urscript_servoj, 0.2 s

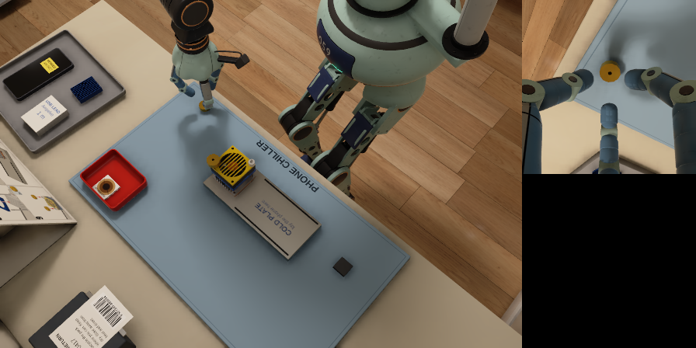R joints 0 24 120 0 29 -21, 399 0 64, 0 0 -100, 94 35 0, 34, tips 0 -25 146, 21 13 146, -22 13 146. Torso joints 275. Base. Camera 602 598 888, -23 -40 -89, -86 51 -1
servoj([0.0006, 0.4103, 2.0957, 0.0037, 0.5003, -0.3582])
rq_move(194)
set_thumb([0.000, -0.025, 0.146])
set_index([0.021, 0.013, 0.146])
set_middle([-0.022, 0.013, 0.146])
set_torso([0.275])
set_base([0.000, 0.000, 0.0000])

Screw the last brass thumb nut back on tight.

servoj([-0.0017, 0.4317, 2.0907, 0.0013, 0.4843, -0.3511])
set_base([0.000, 0.000, -0.0002])
